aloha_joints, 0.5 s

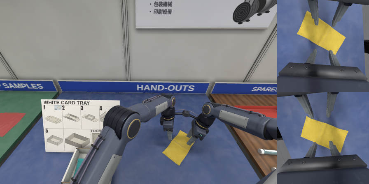R joints 44 39 42 94 -34 62 -61, 467 -281 874, -5 27 -96, 95 -30 -13, 43. L joints -38 73 -7 49 7 73 -72, 497 -183 874, -21 -19 -96, -95 29 14, 41. Torso joints 484. Base. Camera 60 -2 1512, 80 0 -61, 0 -100 0
[-0.662, 1.275, -0.120, 0.858, 0.116, 1.269, -1.254, 0.38, 0.768, 0.681, 0.737, 1.647, -0.599, 1.081, -1.066, 0.39, 0.484, 0.000, 0.000, 0.000]

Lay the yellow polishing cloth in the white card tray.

[-0.652, 1.302, -0.065, 0.812, 0.089, 1.267, -1.431, 0.39, 0.835, 0.596, 0.749, 1.795, -0.579, 0.883, -0.893, 0.39, 0.484, 0.000, 0.000, 0.000]
